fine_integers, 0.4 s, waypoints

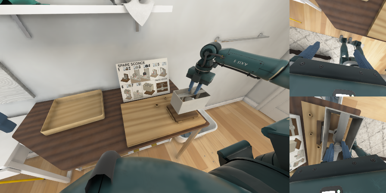R 422 -411 233, 0 0 -100, -91 -41 0, 24. L 311 292 379, 0 0 -100, 0 -100 0, 110. Base. Camera 108 -26 574, 70 -23 -68, -31 -95 0
42223,-41051,23325,-26366,17021,-6,2404,31084,29216,37877,-31412,-10,-5,11000,0,0,0

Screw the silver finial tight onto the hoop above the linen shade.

42319,-40905,23318,-16733,26551,-23,1416,31119,29250,37846,-31416,-8,-2,11000,8,8,4
